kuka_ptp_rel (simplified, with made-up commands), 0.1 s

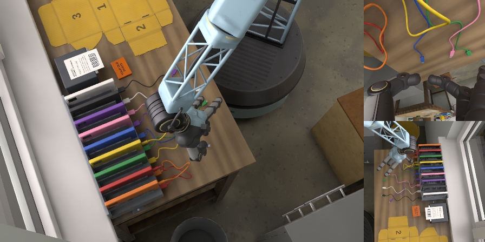R joints -8 57 -20 97 -130 -54 -57, 690 31 812, -18 38 -91, -97 -23 10, 15, tips 0 -20 158, 30 125 157, 0 18 160, -30 123 159. Torso joints 563. Camera 1074 108 2052, -31 -13 -94, -38 92 0

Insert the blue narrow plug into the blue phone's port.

PTP_REL {A1 0.04, A2 0.78, A3 0.22, A4 -0.38, A5 0.07, A6 0.29, A7 -0.40}
GRIP(15.2)
